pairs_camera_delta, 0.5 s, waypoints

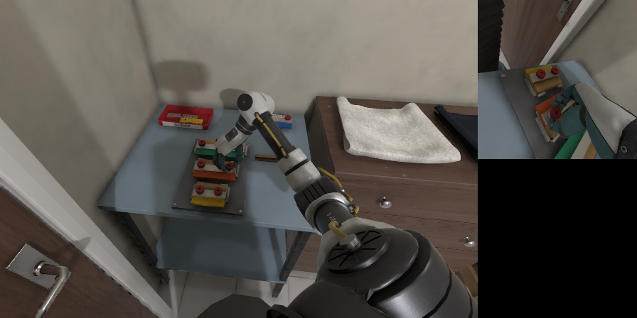R -30 23 753, -1 69 72, -91 30 -30, 22, tips 15 28 124, 24 66 126, 6 66 125, -10 40 66, -22 39 59. Base. Head -39 44. Camera 611, 2 -70 -72

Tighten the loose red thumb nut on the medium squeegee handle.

position x=-1 y=+0 z=-1 rotation rx=-0.1 ry=-7.8 rz=-7.7 grip=-19 thumb thumb_x=+2 thumb_y=+19 thumb_z=-6 index index_x=-2 index_y=-12 index_z=-3 middle middle_x=+0 middle_y=-10 middle_z=-4 ring ring_x=+0 ring_y=+0 ring_z=-3 little little_x=+1 little_y=+0 little_z=-3 | base forward=+0 left=+0 turn_left=+0.0 | head pan=+0.1 tilt=+0.0
